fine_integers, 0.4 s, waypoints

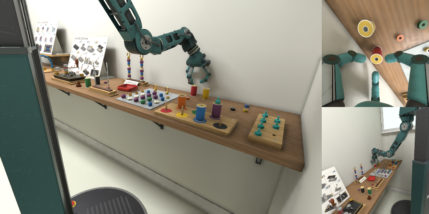R 590 105 67, 6 3 -100, -84 54 -4, 49, tips 0 -33 137, 28 16 137, -28 16 137. Base. Camera 12 -619 278, 43 83 -36, 89 -46 3
58999,10468,6711,-14769,26937,-61,4873,0,-3284,13671,2819,1628,13686,-2823,1630,13706,0,0,0

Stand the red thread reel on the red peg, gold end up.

58730,10382,4711,-14763,26939,-58,3506,0,-2536,13674,2111,1208,13685,-2116,1210,13705,7,0,12
